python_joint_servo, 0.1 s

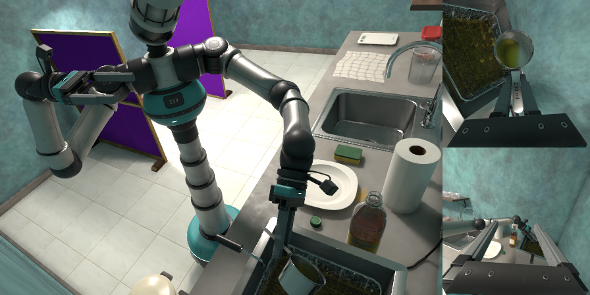R joints 52 38 8 129 -82 77 6, 348 -90 598, 43 90 -7, 90 -43 -1, 80. L joints 70 34 -56 64 -102 55 58, 653 140 288, 59 -45 -67, 37 -59 72, 17. Torso joints 411. Camera 945 40 861, -76 7 -65, 24 96 -17
right.servo_j([0.903, 0.660, 0.135, 2.250, -1.423, 1.347, 0.110])
right.gripper.move(0.080)
left.servo_j([1.215, 0.595, -0.981, 1.125, -1.774, 0.966, 1.016])
left.gripper.move(0.017)
torso.move(0.411)

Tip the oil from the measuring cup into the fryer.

left.servo_j([1.150, 0.627, -0.923, 1.145, -1.697, 0.899, 0.963])
left.gripper.move(0.000)
